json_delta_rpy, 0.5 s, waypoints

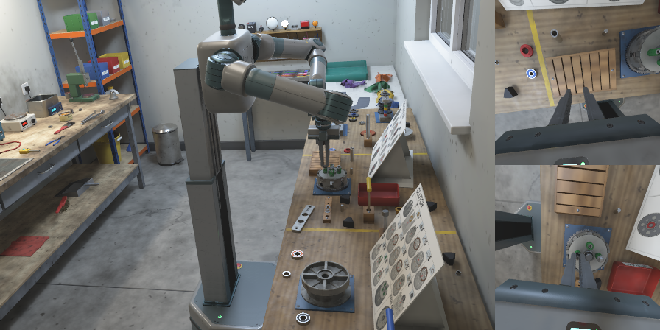R 419 1 113, -1 0 -100, 100 -5 -1, 9. L 378 243 129, 0 0 -100, 1 -100 0, 29. Base. Camera 543 -1889 953, -22 89 -40, 98 20 -10

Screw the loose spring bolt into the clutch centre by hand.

{"right": {"position": {"x": -0.4, "y": -0.1, "z": -0.9}, "rotation": {"roll": -0.1, "pitch": -0.1, "yaw": -73.4}, "grip": 0.00}, "left": {"position": {"x": 0.0, "y": 0.2, "z": 0.1}}}
